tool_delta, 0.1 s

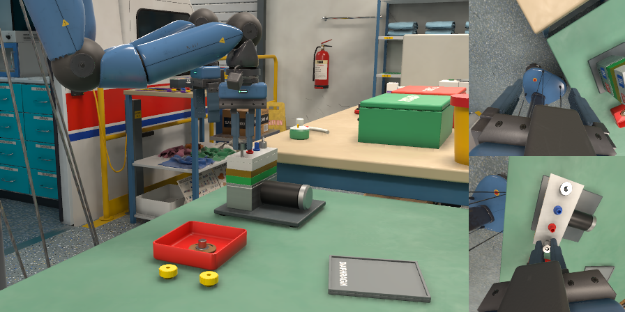R 17 193 1075, 0 100 0, 100 0 -1, 17. L -70 168 1334, 3 100 0, 38 -1 -93, 94. Base. Camera 347, 0 20 98, 100 0 0

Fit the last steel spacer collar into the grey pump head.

R500500502500500500492 L500500500
